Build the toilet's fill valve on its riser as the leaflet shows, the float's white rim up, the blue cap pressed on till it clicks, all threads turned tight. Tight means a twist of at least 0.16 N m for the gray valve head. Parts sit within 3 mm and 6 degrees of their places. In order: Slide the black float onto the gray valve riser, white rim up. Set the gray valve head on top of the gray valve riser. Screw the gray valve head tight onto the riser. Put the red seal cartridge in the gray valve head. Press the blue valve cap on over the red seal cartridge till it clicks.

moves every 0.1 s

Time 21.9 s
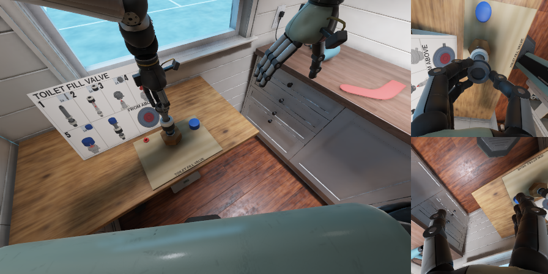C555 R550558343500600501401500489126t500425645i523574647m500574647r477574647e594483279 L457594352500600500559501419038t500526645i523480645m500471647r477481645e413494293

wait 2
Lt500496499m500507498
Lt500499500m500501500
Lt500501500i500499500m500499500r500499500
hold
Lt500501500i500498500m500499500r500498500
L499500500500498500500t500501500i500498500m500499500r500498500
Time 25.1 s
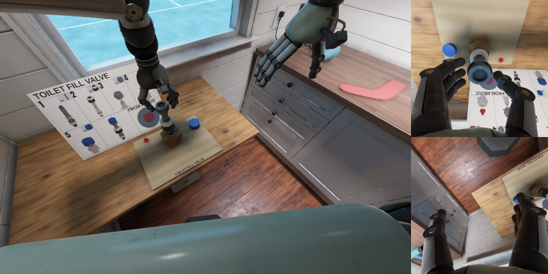C555 R550558342500600501401500489126t500425645i523574647m500574647r477574647e594483279 L457594352499600500417499444053t500536645i523466646m500465647r477466646e407504298

L500499499501480500500
L500500499501494500500
L499500498500499500500
hold
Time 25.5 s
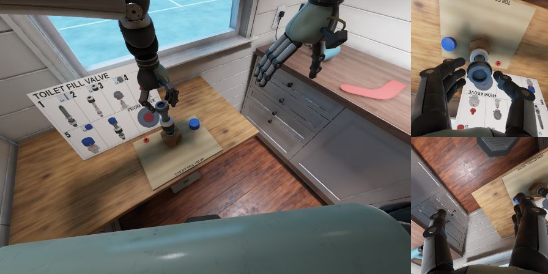C555 R550558342500600501401500489126t500425645i523574647m500574647r477574647e594483279 L457594352499600500424500435053t500536645i523466646m500465647r477466646e407505298

Lt500498500i500502500m500502499r500501500
L499499499t500495500i500505500m500506499r500505500
L498500500t500491500i500508500m500509500r500508500
L498500499500501500500t500495500i500505500m500505500r500510500
L499499499500503500500t500495500i500505500m500504500r500505500
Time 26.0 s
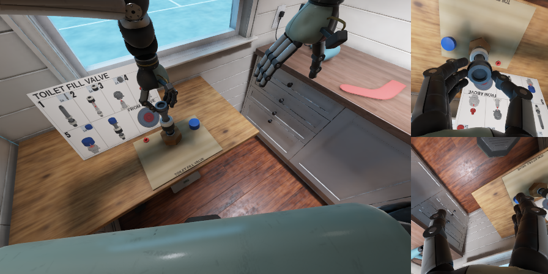C555 R550558342500600501401500489126t500425645i523574647m500574647r477574647e594483279 L456594352499600500424500435041t500530645i523472647m500472647r477472646e406505298

L500499499500514500500t500499500i500501500m500501500r500501500
L500500499500527500500t500491498i500504499m500505499r500502499e505494498
L500500498500539500500t500483495i500507498m500509498r500506498
L500499498499547500500t500479493i500510498m500512497r500509498
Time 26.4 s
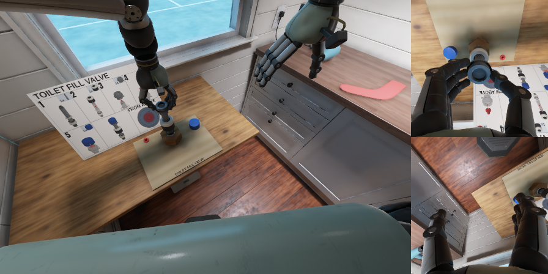C555 R550558342500600501401500489126t500425645i523574647m500574647r477574647e594483279 L457594352500600501405500468039t500527645i523476646m500471647r477476645e408502297

L499499499499550500500t500482494i500507499m500513497r500506499e509490496
L499499499500551500500i500506499m500517496r500505499
L500499499500551501500t500486496i500505499m500514498r500503500
L500499499500551501500t500488497m500512498r500502500e506498501
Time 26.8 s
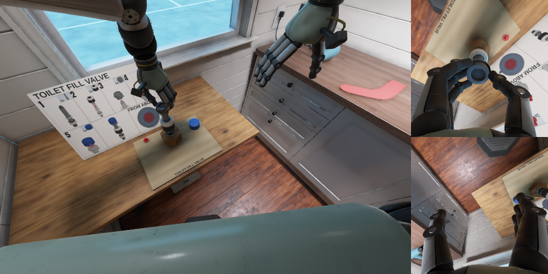C555 R550558342500600501401500489126t500425645i523574647m500574647r477574647e594483279 L457594352500600500410500543037t500525644i523478646m500470647r477480645e410498295

L499499499500551501500t500490497i500504499m500511498r500501500
L499500499500551501500t500491497i500503499e501501502
L499500499500551501500t500492498i500502500m500510498r500499500
L499500499500551500500t500493498i500499500e501502502
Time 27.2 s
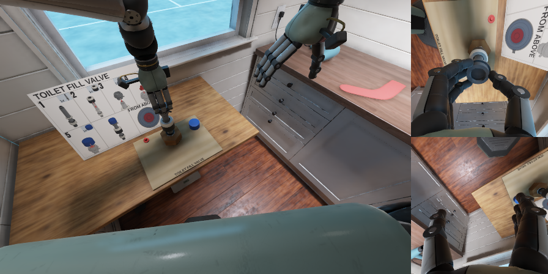C555 R550558343500600501401500489126t500425645i523574647m500574647r477574647e594484279 L457594352500600500466500594038t500525645i523480645m500470647r477480645e411498295

L500500499500551500500t500494498m500509498
L500500499500551501500i500498500e501502502
L499500498500551501500t500495499
L499500499500551500500t500494498i500499500m500512497e500502502
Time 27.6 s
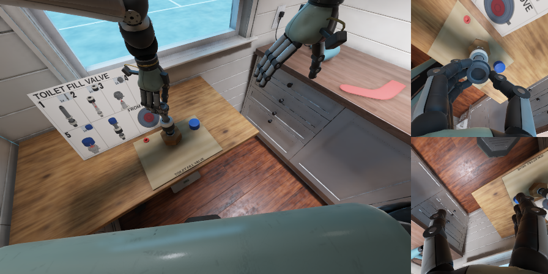C555 R550558343500600501401500489126t500425645i523574647m500574647r477574647e594484279 L457594352500600500542500591038t500526645i523479645m500470647r477479645e411498295

L500499499500551500500t500493498
L500499499500551500500i500501500m500513497e501502502
L499499499500551501500t500492498r500501500e501502502
L499499499500551501500e501502502
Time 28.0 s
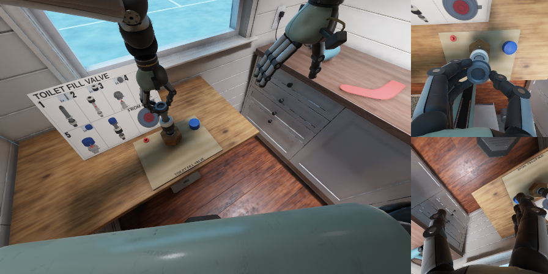C555 R550558343500600501401500489126t500425645i523574647m500574647r477574647e594484279 L457595352500600500590500544038t500526645i523479645m500471647r477479645e411498295

L500499498499551500500
L500499498499551500500e501501501
L499499499500550500500
L499499499500550500500
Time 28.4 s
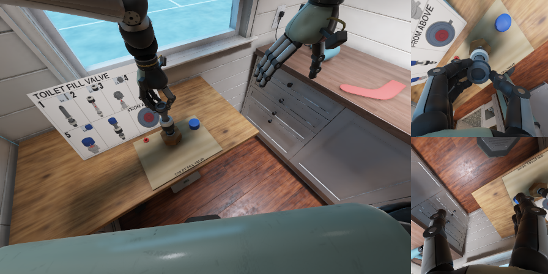C555 R550558342500600501401500489126t500425645i523574647m500574647r477574647e594484279 L457594352500600500591500459038t500526645i523479645m500471647r477480645e411497294

L499499499500543501500
L500499498500533501500
L500499499500518500500
hold
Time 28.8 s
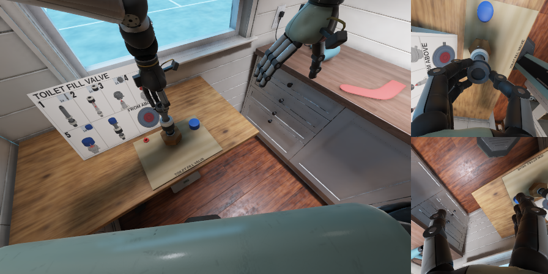C555 R550558342500600501401500489126t500425645i523574647m500574647r477574647e594484279 L457595352500600500561501420038t500526645i523479645m500471647r477480645e414494293

L499499499500501500500
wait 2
Lt500495499m500509498r500500501
Lt500498500m500503500r500500501
Lt500501500m500499500r500499500
L499499499500498500500i500499500
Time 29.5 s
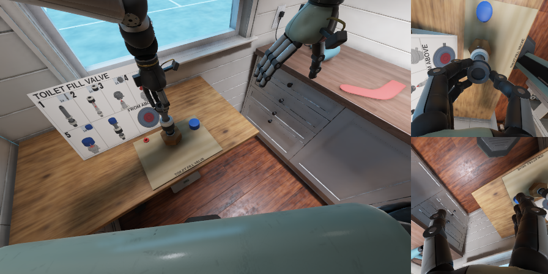C555 R550558342500600501401500489126t500425645i523574647m500574647r477574647e594484279 L457594352499600500560501420040t500527645i523479645m500470647r477479646e414494293

L499499499500485500500i500498500
L499500498501470500500t500501500m500499500r500498500
L500500499501458499500t500503500i500496500m500497500r500496500
L499500499501449499500t500508500i500491501m500493500r500491501
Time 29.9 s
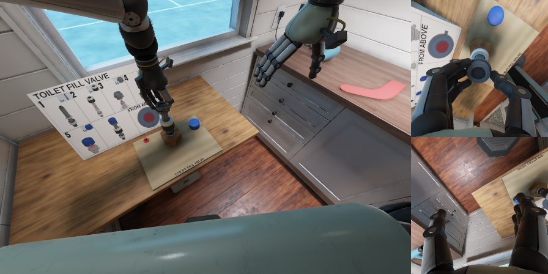C555 R550558343500600501401500489126t500425645i523574647m500574647r477574647e594484279 L457595352500600500587500451043t500529645i523477645m500468647r477477646e411497294

L499499499501446500500t500510500i500489501r500489501
L500499498500444500500t500506500m500497500
L500500498500444499500
L500500498501444499500m500502499r500497500e495511506
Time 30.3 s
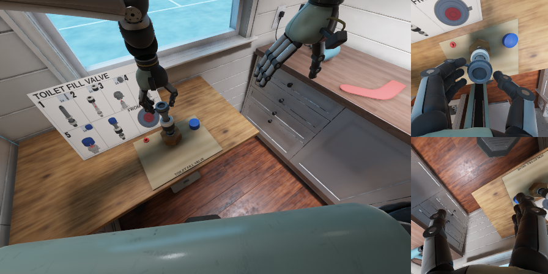C555 R550558342500600501401500489126t500425645i523574647m500574647r477574647e594484279 L457594352500600500595500532055t500536645i523467646m500463647r477467647e408503297

L499500499501444500500
L499499499501444500500i500499500m500502500e500505504
L500499498500445500500e501502502
L500499498500445500500e503500501
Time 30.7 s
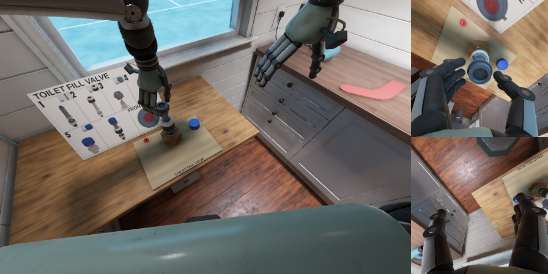C555 R550558342500600501401500489126t500425645i523574647m500574647r477574647e594484279 L457594352500600500538500593053t500536645i523466646m500465647r477466646e407505298

L500500499501444500500e502500501
L500499499501444500500e502499501
L500499499501445499500e501501501
L499499499501445499500e500503502
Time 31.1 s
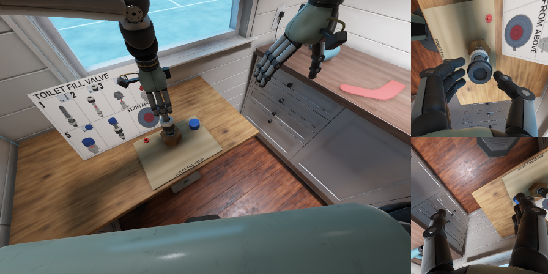C555 R550558342500600501401500489126t500425645i523574647m500574647r477574647e594484279 L457595352499600500465500594053t500536645i523466646m500465647r477466646e407505298

L499499499501444499500e501501501
L499499499501444500500e502501501
L500500498500444500500e502500501
L500500498501444499500e501501502
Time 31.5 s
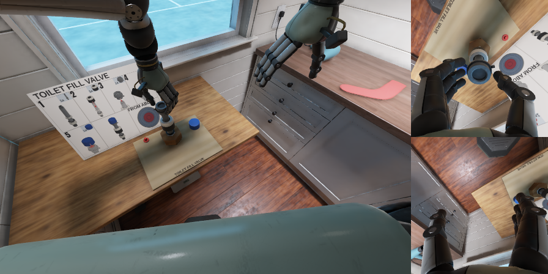C555 R550558342500600501401500489126t500425645i523574647m500574647r477574647e594483279 L457595352500600500403500524053t500536645i523466646m500465647r477466646e407504298

L499499499501445500500e501500501
L499499499500446500500
L500499499501453499500e501502501
L499500499501464499500e502497498
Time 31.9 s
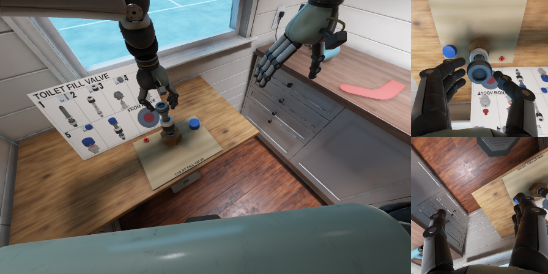C555 R550558342500600501401500489126t500425645i523574647m500574647r477574647e594484279 L457595352500600500414500448053t500536645i523466646m500465647r477466646e406505298

L499499498500479500500
hold
hold
hold
L500499499t500496500i500503500m500504500r500503500
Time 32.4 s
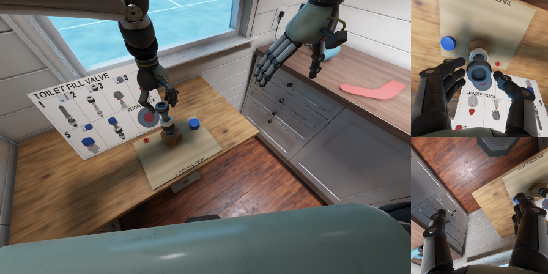C555 R550558342500600501401500489126t500425645i523574647m500574647r477574647e594483279 L456594352499600500425500433053t500536645i523466646m500465647r477466646e407504298

L500498498t500493500i500507500m500507500r500507500
Lt500490500i500510500m500510500r500510500
L500499498501503500500t500495500i500505500m500506500r500505500
L500500499500514500500t500495500i500504500m500505500r500505500
